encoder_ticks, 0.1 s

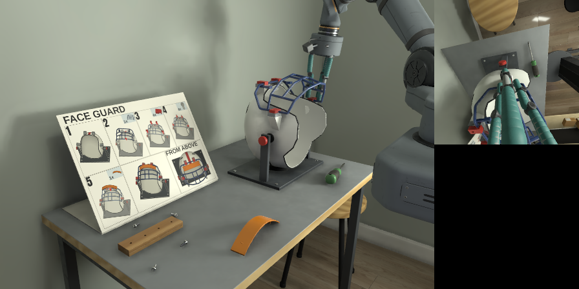R joints 60 -24 41 66 -18 81 -2, 535 -396 245, 12 1 -99, -85 -51 -11, 32. Torso joints 718. Camera -15 760 472, 62 -72 -31, -76 -65 0
2728,1778,2513,2794,1839,2973,2029,32,718

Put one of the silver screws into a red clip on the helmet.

2728,1780,2511,2792,1837,2978,2026,39,718
